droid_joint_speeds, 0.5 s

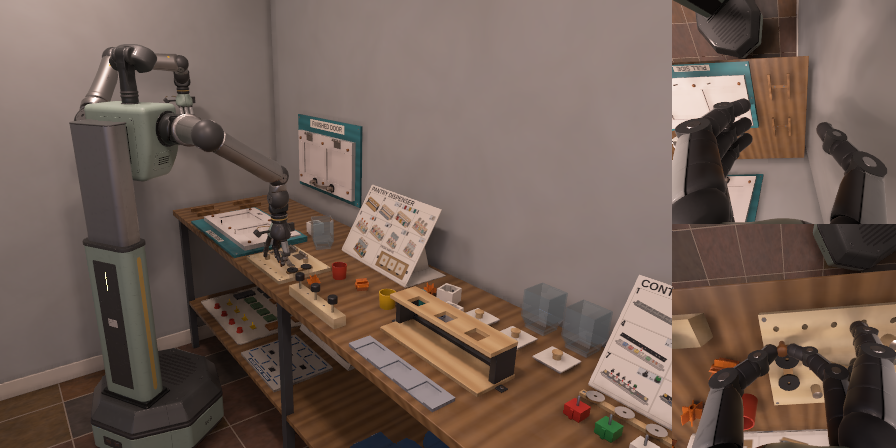R joints 79 134 -115 110 -56 -3 5, 53 -628 898, 1 0 -100, 53 85 1, 9, tips 0 -16 145, 23 80 145, 0 10 146, -23 87 142. L joints 139 18 -133 82 -76 49 12, 577 191 1272, -1 0 -100, 63 77 -1, 76, tips 0 48 145, 23 -46 147, 0 -46 146, -23 -46 147. Torso joints 822. Base. Camera -1442 -1523 1619, 86 39 -32, 41 -91 0

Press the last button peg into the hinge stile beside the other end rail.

[0.12, -0.38, 0.10, 0.24, -0.21, -0.19, 0.62, 1.00, 0.000, 0.000, 0.000, 0.000, 0.000, 0.000, 0.000, 0.000, 0.000, 0.000, 0.000, 0.000, 0.00, 0.01, 0.00, 0.01, 0.00, -0.01, 0.01, 0.39, 0.000, 0.000, 0.000, 0.000, 0.000, 0.000, 0.000, 0.000, 0.000, 0.000, 0.000, 0.000, 0.003, 0.000, 0.000, 0.000]
